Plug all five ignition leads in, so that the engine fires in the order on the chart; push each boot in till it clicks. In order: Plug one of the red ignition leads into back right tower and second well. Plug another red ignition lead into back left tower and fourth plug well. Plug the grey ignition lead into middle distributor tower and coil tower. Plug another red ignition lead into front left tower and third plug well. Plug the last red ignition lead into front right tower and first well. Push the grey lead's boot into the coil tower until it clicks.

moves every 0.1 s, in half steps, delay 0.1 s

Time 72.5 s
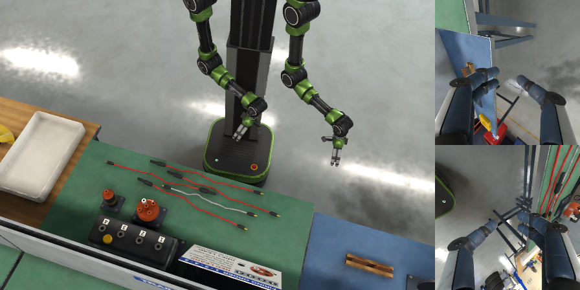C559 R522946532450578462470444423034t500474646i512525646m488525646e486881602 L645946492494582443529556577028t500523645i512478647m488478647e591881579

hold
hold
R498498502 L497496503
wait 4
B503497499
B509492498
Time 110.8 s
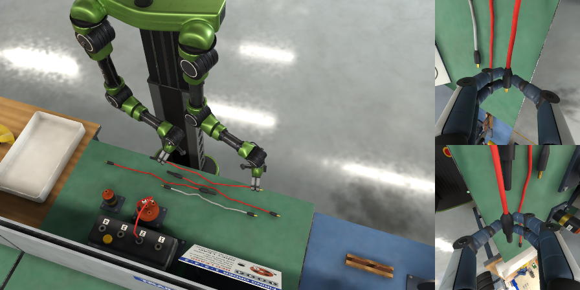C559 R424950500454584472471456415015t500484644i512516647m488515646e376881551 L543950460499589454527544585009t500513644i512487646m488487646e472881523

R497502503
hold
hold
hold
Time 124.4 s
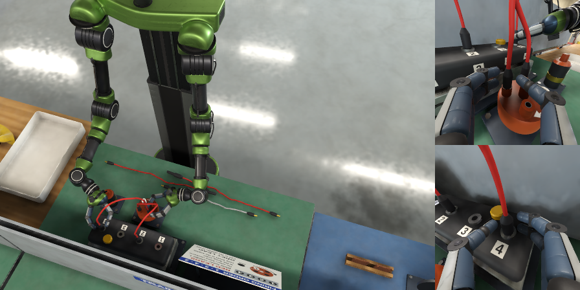C559 R365924403516539409401501483033t500474645i512524647m488524647e364878530 L417934424415513449449502586027t500523645i512479646m488478647e476881511

R494484538501498504500 L535494522499500496500
R497478560506494511500 L559494530497500486500
R508480573511490519500 L579496534495502472500
R526486576518486528500 L590502528493504462500
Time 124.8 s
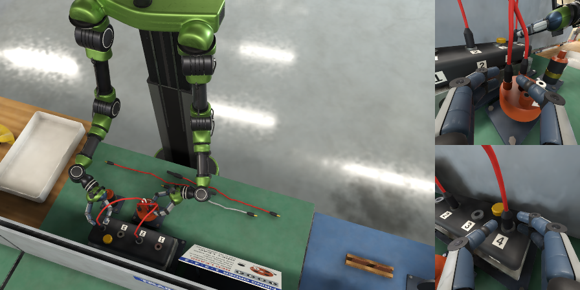C559 R365921410517542411402497480033t500474645i512524647m488524647e366880537 L424934427416517449449506586028t500523646i512478646m488478647e477881517

R541496570521484531500 L595508518493506454500
R552504565522482535500 L599514510492506452500
R559512560522482535500 L601518503491506450500
R565514560523482535500 L604522502491508450500
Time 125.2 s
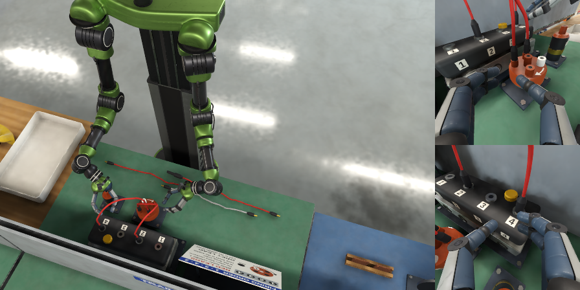C559 R372922421516555418406483470033t500474645i512524647m488524647e369881544 L440936430421536451456522587028t500523646i512478646m488478647e476881521

R570516563523482535500 L608524501493508449500
R575518569523482535500 L614524501493508449500
R579520570523482535500 L619524501493508449500
R586522572523482535500 L625524501493508449500
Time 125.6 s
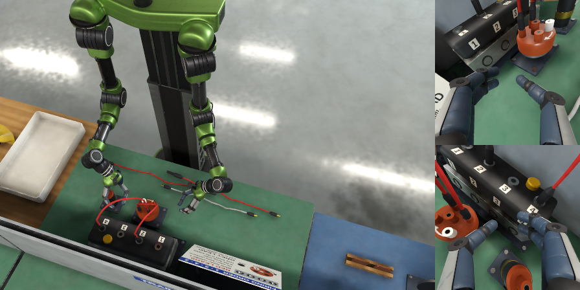C559 R382924430512566426413471460033t500474645i512524647m488524647e371881549 L455940430429552452466534587028t500523646i512478646m488478647e476881521

R591524572523482535500 L631526499493508449500
R592528572523482535500 L635524498495510449500
R594532571523480535500 L638524497496510451500
R592536570523480536500 L637520499496510451500
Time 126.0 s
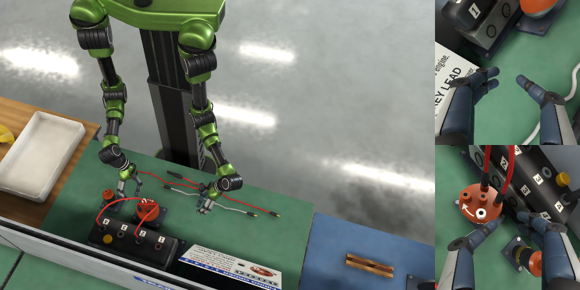C559 R396929442505576435425461447033t500474645i512524647m488524647e372881554 L476944430443567453481545587028t500523646i512478646m488478647e477881518

R591540566523480536500 L635518500495510449500
R587542563523482536500 L632514501495510449500
R583544558524482534500 L627512501495510449500
R578546555524482534500 L623512500497510448500
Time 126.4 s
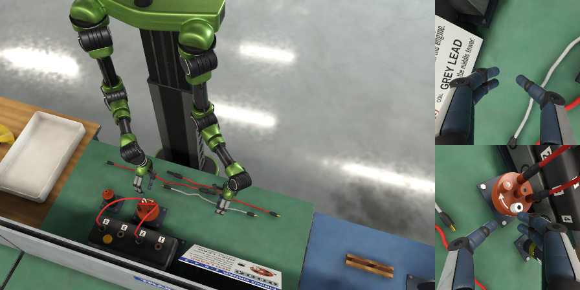C559 R410936452495584446440454435033t500474645i512524647m488524647e373881553 L498947430460579454498550587028t500523646i512478646m488478647e479881515

R575546552524482534500 L618512499497510448500
R575548550524482534500 L616512500497510448500
R576550550525482536500 L619512501498512450500
R571550547522482533500 L613510501499510454500
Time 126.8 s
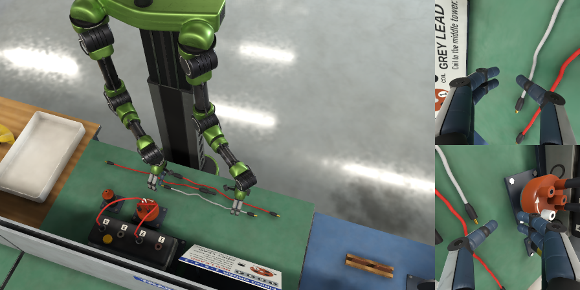C559 R422943460483588456456453424033t500474645i512524647m488524647e377881546 L518950430480586454517549585028t500523646i512478646m488478647e480881513

R563544542517486526500 L600508501500508462500
R545534533512490517500 L572506501499506473500
L540502501
hold
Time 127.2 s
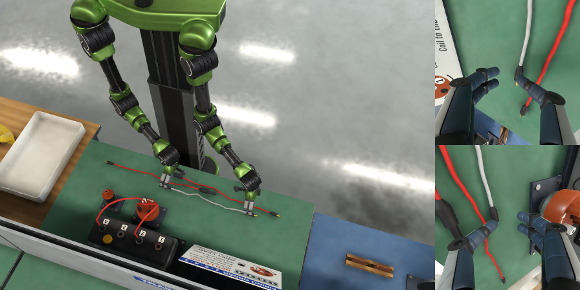C559 R432950466473589462469455417033t500474645i512524647m488524647e385879538 L533951430494589454530545584028t500523646i512478646m488478647e482881511

hold
hold
hold
L501512502511498496500i500499500
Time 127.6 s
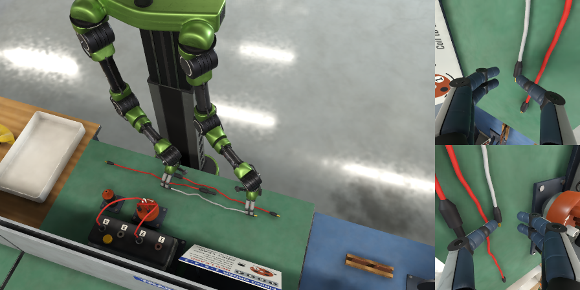C559 R432951467473589463469455416033t500474645i512524647m488524647e387879538 L534951430496589454531545584028t500523646i512478646m488478647e482881511

L503526501522498490500
L502536499531498487500
L499538498535498486500
L499534498537498485500
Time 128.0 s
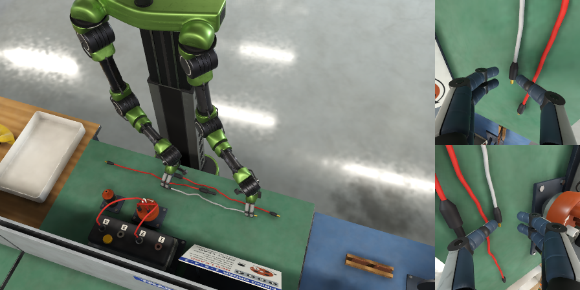C559 R432951467473589463469456416033t500474645i512524647m488524647e387879537 L535956430501594465532533589028t500523646i512477647m488478647e484880507

L497530499535498486500
L498522501526498489500
L499516503
L499510503
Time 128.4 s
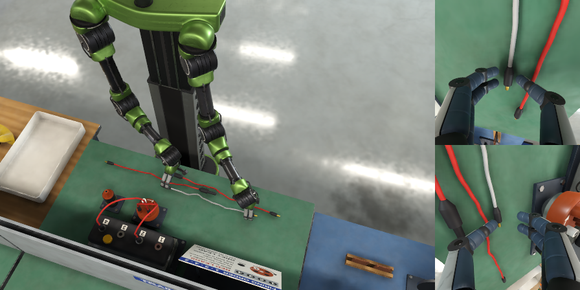C559 R432951467473589463469456416033t500474645i512524647m488524647e386879538 L535961430508598482533515593028t500523646i512477647m488478647e487878498

Lt500501500
hold
hold
Lt500503501
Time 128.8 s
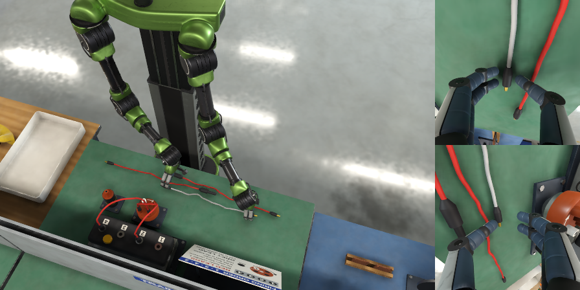C559 R432951467473589463469456416033t500474645i512524647m488524647e387879538 L535961430509598483533513594027t500522645i512477647m488478647e488878496

hold
Lt500497501i500505500m500505500
hold
L499504503t500496500i500505500m500505500
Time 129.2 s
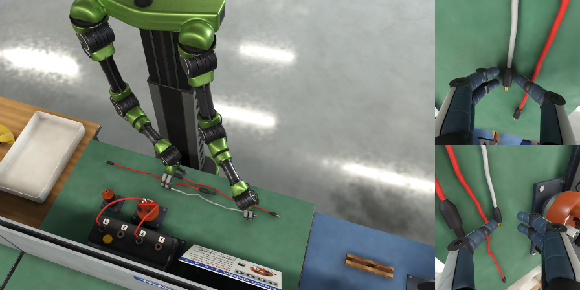C559 R432951467473589463469456416033t500474645i512524647m488524647e387879537 L535961430509598484533513594025t500522645i512479647m488480647e488878496

Lt500496500i500505500m500505500
Lt500496500i500505500m500505500
Lt500496501i500505500m500505500
Lt500497501i500505500m500501500
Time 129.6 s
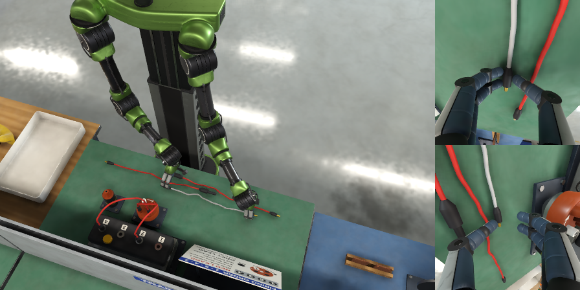C559 R432951467473589463469456416033t500474645i512524647m488524647e387879537 L535962430509598484533513594014t500517645i512485647m488485647e488878496

Lt500501500i500501499m500501499
Lt500490495i500508496m500509496
Lt500480489i500516492m500518492
Lt500474486i500521490m500522490
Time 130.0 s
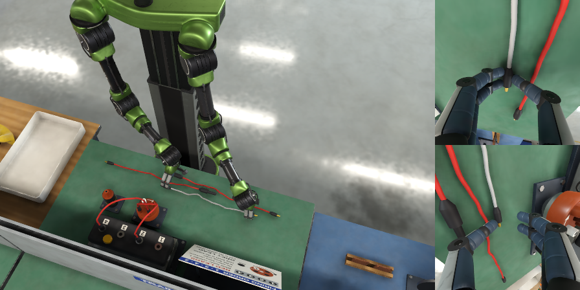C559 R432951467473589463469456416033t500474645i512524647m488524647e387879537 L535962430508598484533513594011t500515644i512487646m488487646e488878496

Li500521490
L497496503496500501500m500522490
L497490503491500503500t500477488
R504498501 L501476504482500508500t500479489i500520491m500520491
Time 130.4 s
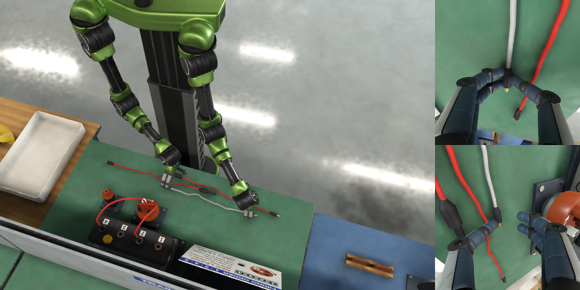C559 R432951467473589463469456416033t500474645i512524647m488524647e386879538 L535962430508598483533514594009t500513643i512487646m488488646e488878496

R512498498 L507456502470500512500t500484493i500515494m500515494
R525498493 L521440499460500514500
R538500489 L538430493457500515500
R552500484 L555434487462500511500
